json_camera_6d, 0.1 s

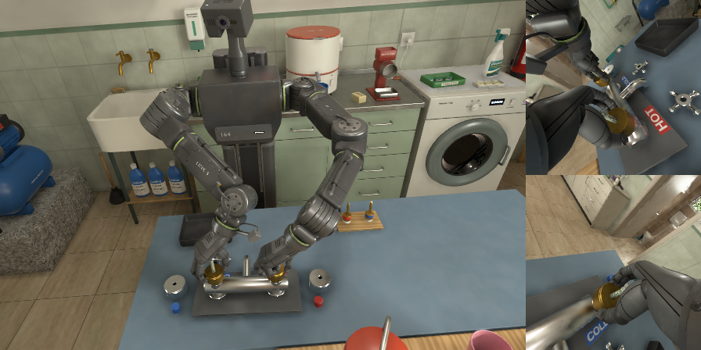R -121 238 795, 5 82 57, -86 33 -38, 39, tips 13 13 104, 20 64 105, 5 64 105, -8 34 54, -18 33 49. L 30 231 789, 6 82 57, 100 -8 0, 38, tips 12 -13 104, 20 -65 105, 5 -64 105, -8 -34 53, -18 -33 49. Base. Camera 735, -6 -82 -57
{"right": {"position": [-0.121, 0.238, 0.795], "rotation": [0.500, 0.474, -0.725, -0.865, 0.326, -0.382], "gripper": 0.039, "thumb": [0.013, 0.013, 0.104], "index": [0.020, 0.064, 0.105], "middle": [0.005, 0.064, 0.105], "ring": [-0.008, 0.034, 0.054], "little": [-0.018, 0.033, 0.049]}, "left": {"position": [0.030, 0.231, 0.789], "rotation": [-0.048, -0.571, 0.819, 0.997, -0.081, 0.002], "gripper": 0.038, "thumb": [0.012, -0.013, 0.104], "index": [0.020, -0.065, 0.105], "middle": [0.005, -0.064, 0.105], "ring": [-0.008, -0.034, 0.053], "little": [-0.018, -0.033, 0.049]}, "base": [0.000, 0.000, 0.000]}

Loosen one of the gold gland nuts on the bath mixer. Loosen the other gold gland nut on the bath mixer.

{"right": {"position": [-0.120, 0.239, 0.795], "rotation": [0.878, 0.235, -0.418, -0.476, 0.526, -0.705], "gripper": 0.024, "thumb": [0.014, 0.033, 0.100], "index": [0.019, 0.055, 0.103], "middle": [0.005, 0.054, 0.103], "ring": [-0.008, 0.034, 0.052], "little": [-0.017, 0.033, 0.047]}, "left": {"position": [0.030, 0.231, 0.790], "rotation": [-0.562, -0.443, 0.699, 0.825, -0.366, 0.431], "gripper": 0.023, "thumb": [0.014, -0.033, 0.100], "index": [0.019, -0.053, 0.103], "middle": [0.005, -0.054, 0.103], "ring": [-0.008, -0.034, 0.052], "little": [-0.017, -0.033, 0.047]}, "base": [0.000, 0.000, 0.000]}
